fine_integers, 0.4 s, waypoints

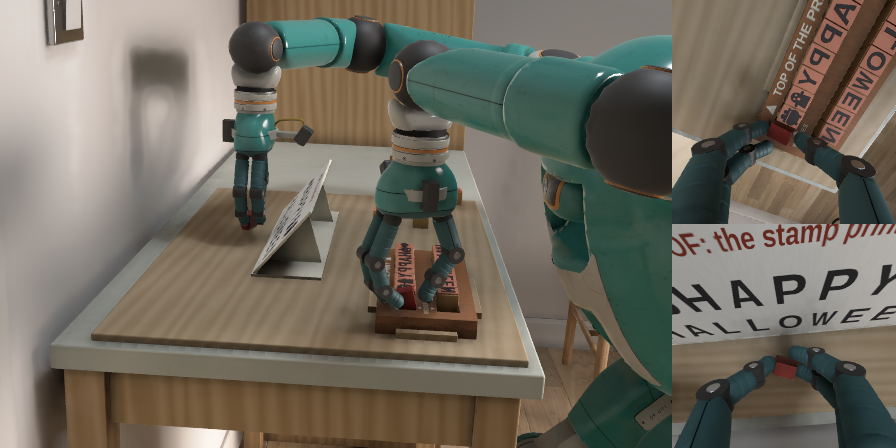R 566 -116 48, 0 0 -100, 19 98 0, 16, tips 0 -17 145, 12 14 146, -12 19 147. L 394 220 52, 1 -2 -100, -98 -22 0, 24, tips 0 20 145, 12 -24 147, -12 -19 146. Base. Camera 559 1097 382, -9 -96 -28, -100 8 3
56579,-11617,4761,-3067,-31230,-70,1647,0,-1740,14525,1152,1355,14580,-1151,1880,14667,39409,21952,5248,24449,-19539,274,2420,0,1962,14506,1151,-2424,14737,-1152,-1911,14564,0,0,0

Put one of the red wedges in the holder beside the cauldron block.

56568,-11622,4769,-3066,-31231,-72,147,0,-1544,14451,1151,1357,14575,-1152,1472,14565,41144,21814,6959,25399,-20331,1590,2815,0,2301,14506,1152,-2359,14636,-1151,-2208,14667,-2,6,-1
